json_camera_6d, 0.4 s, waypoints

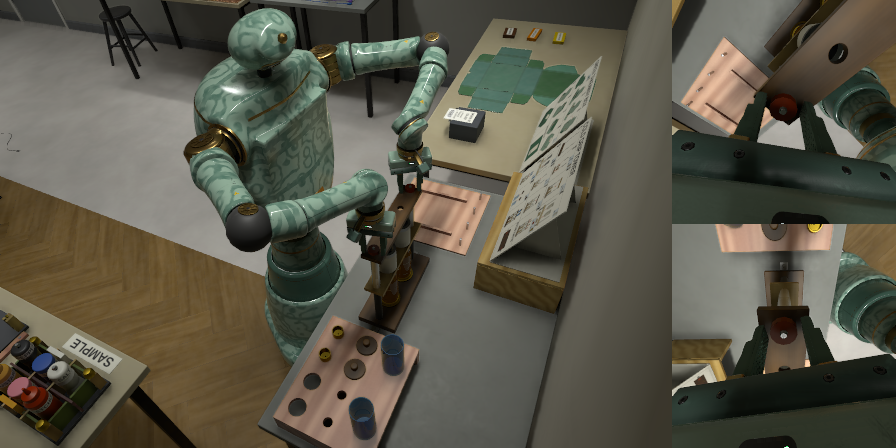R 96 62 1189, 12 69 71, -96 -12 27, 40. L 211 -105 1334, 11 69 72, -99 13 3, 40. Base. Camera 1234, -11 -69 -72
{"right": {"position": [0.096, 0.062, 1.189], "rotation": [-0.270, 0.714, -0.646, -0.956, -0.119, 0.269], "gripper": 0.040}, "left": {"position": [0.211, -0.105, 1.334], "rotation": [0.071, 0.715, -0.695, -0.991, 0.131, 0.033], "gripper": 0.040}, "base": [0.000, 0.000, 0.000]}

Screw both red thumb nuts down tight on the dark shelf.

{"right": {"position": [0.095, 0.062, 1.190], "rotation": [0.589, 0.533, -0.608, -0.800, 0.492, -0.345], "gripper": 0.000}, "left": {"position": [0.211, -0.105, 1.334], "rotation": [0.817, 0.348, -0.460, -0.565, 0.638, -0.522], "gripper": 0.040}, "base": [0.000, 0.000, 0.000]}
